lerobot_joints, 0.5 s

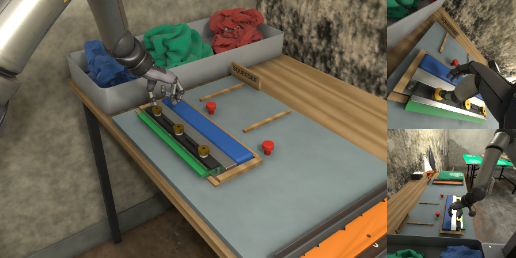R joints 134 -4 34 108 -95 -44 124, 493 13 76, 0 0 -100, 94 -33 0, 32, tips 12 16 104, 20 60 105, 4 61 105, -8 35 48. Torso joints 747. Base. Camera 85 -756 582, 44 69 -57, 83 -55 -3
{"j1.pos": 134.0, "j2.pos": -4.2, "j3.pos": 33.9, "j4.pos": 108.0, "j5.pos": -95.0, "j6.pos": -44.1, "j7.pos": 124.4, "grip.pos": 39, "thumb_x.pos": 12.1, "thumb_y.pos": 16.2, "thumb_z.pos": 103.9, "index_x.pos": 19.6, "index_y.pos": 59.9, "index_z.pos": 104.6, "middle_x.pos": 3.8, "middle_y.pos": 60.8, "middle_z.pos": 104.8, "ring_x.pos": -8.4, "ring_y.pos": 35.0, "ring_z.pos": 48.4, "t1.pos": 746.6, "forward.pos": 0.0, "left.pos": 0.0, "turn_left.pos": 0.0}

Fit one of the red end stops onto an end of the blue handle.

{"j1.pos": 125.2, "j2.pos": 4.9, "j3.pos": 28.8, "j4.pos": 90.4, "j5.pos": -94.5, "j6.pos": -30.7, "j7.pos": 91.7, "grip.pos": 46, "thumb_x.pos": 12.9, "thumb_y.pos": 13.8, "thumb_z.pos": 104.3, "index_x.pos": 19.6, "index_y.pos": 63.9, "index_z.pos": 105.6, "middle_x.pos": 4.7, "middle_y.pos": 63.7, "middle_z.pos": 104.8, "ring_x.pos": -8.4, "ring_y.pos": 33.5, "ring_z.pos": 54.4, "t1.pos": 746.5, "forward.pos": -0.1, "left.pos": 0.1, "turn_left.pos": 0.0}
